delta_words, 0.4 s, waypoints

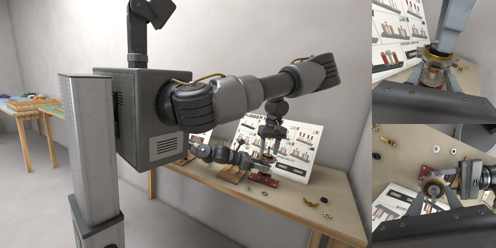R 398 333 779, 0 100 0, -100 0 3, 52. L 391 404 779, 98 17 -9, -10 0 -100, 50. Base. Camera 488, 1 27 96, 100 -5 0

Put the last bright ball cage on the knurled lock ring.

R right 16 up 50 near 25 tipaway 0 close 16 L left 51 up 10 away 6 tipaway 0 B500500500
